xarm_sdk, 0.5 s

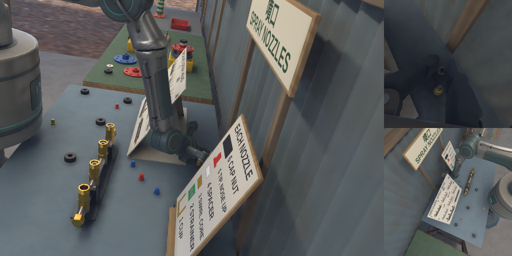R 706 -153 839, 76 39 -52, 52 -85 12, 20. Base. Camera 317 -1025 1460, 29 83 -48, 96 -24 16
arm.set_servo_cartesian([706.2, -153.5, 839.2, 166.8, -57.6, 42.5])
arm.set_gripper_position(193)
base.move(0.0, 0.0, 0.0)

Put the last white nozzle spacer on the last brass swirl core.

arm.set_servo_cartesian([706.8, -154.1, 840.5, 166.4, -57.1, 42.9])
arm.set_gripper_position(164)
